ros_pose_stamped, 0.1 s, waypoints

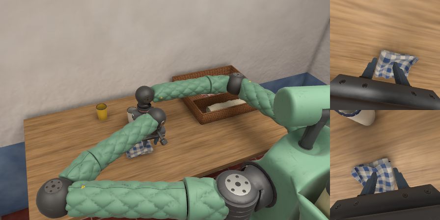R 700 257 62, -4 5 -100, -14 -99 -5, 45. L 600 273 60, 25 1 -97, 13 99 4, 45. Base. Camera -225 696 1019, 67 -40 -63, -49 -87 4
right_pose: {position: {x: 0.7005, y: 0.2571, z: 0.0621}, orientation: {x: -0.997, y: 0.072, z: 0.023, w: 0.026}}
right_gripper: {position: 0.0453}
left_pose: {position: {x: 0.5998, y: 0.2727, z: 0.0599}, orientation: {x: 0.068, y: 0.990, z: 0.014, w: 0.123}}
left_gripper: {position: 0.0451}
base: {forward: 0.0000, left: 0.0000, turn_left: 0.000}

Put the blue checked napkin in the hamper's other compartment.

right_pose: {position: {x: 0.6990, y: 0.2561, z: 0.0555}, orientation: {x: -0.997, y: 0.072, z: 0.023, w: 0.020}}
right_gripper: {position: 0.0483}
left_pose: {position: {x: 0.6005, y: 0.2723, z: 0.0544}, orientation: {x: 0.068, y: 0.990, z: 0.014, w: 0.121}}
base: {forward: 0.0001, left: -0.0005, turn_left: 0.000}
